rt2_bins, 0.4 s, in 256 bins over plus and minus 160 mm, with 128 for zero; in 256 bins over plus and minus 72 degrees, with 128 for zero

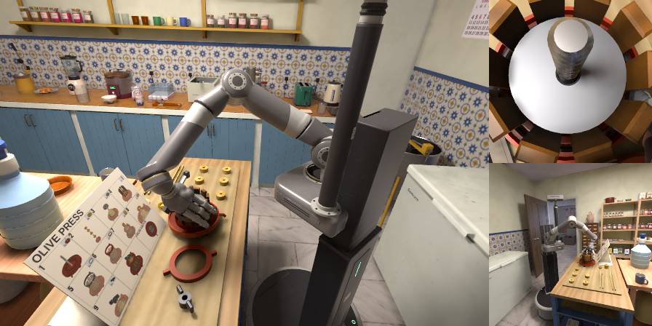R 365 404 99, 20 -48 -86, -92 -40 1, 137, tips 0 -85 175, 30 94 176, 0 75 178, -30 93 177. Base. Camera -356 738 758, 66 -56 -49, -63 -77 3

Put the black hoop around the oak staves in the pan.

0 128 129 137 128 128 128 1 128 123 128 128 140 121 128 138 128 128 141 121 128 128 128
